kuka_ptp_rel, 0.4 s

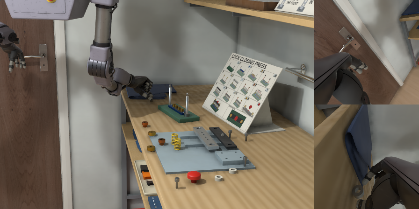R joints 1 -8 64 -89 -39 44, 496 -294 31, 12 -75 -65, 99 3 15, 19, tips 15 23 124, 23 70 126, 5 44 74, -11 40 66, -27 38 60. L joints -34 33 137 11 -63 26, 320 340 175, 0 0 -100, -100 0 0, 96, tips 15 12 123, 26 -105 124, 5 -106 125, -16 -106 122, -40 -102 103. Torso joints 605. Base. Camera -1610 -765 589, 94 20 -27, 21 -98 1

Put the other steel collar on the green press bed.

R: PTP_REL {A1 0.13, A2 0.66, A3 -1.67, A4 -0.68, A5 1.45, A6 1.19}
R: GRIP(19.2)
